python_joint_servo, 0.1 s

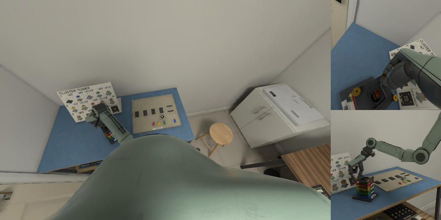R joints -34 22 85 20 -75 -32, 545 415 159, 0 0 -100, 40 92 0, 2, tips 19 40 148, 21 71 150, 8 52 83, -13 49 74. Torso joints 826. Base. Camera 98 -13 941, 52 -11 -85, -20 -98 0
arm.servo_j([-0.593, 0.382, 1.479, 0.345, -1.310, -0.559])
arm.gripper.move(0.002)
arm.move_thumb(0.019, 0.040, 0.148)
arm.move_index(0.021, 0.071, 0.150)
arm.move_middle(0.008, 0.052, 0.083)
arm.move_ring(-0.013, 0.049, 0.074)
torso.move(0.826)
base.move(0.000, 0.000, 0.000)

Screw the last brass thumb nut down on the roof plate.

arm.servo_j([-0.653, 0.335, 1.553, 0.147, -1.257, -0.226])
arm.gripper.move(0.000)
arm.move_thumb(0.022, 0.053, 0.144)
arm.move_index(0.023, 0.057, 0.146)
arm.move_middle(0.008, 0.052, 0.079)
arm.move_ring(-0.013, 0.050, 0.071)
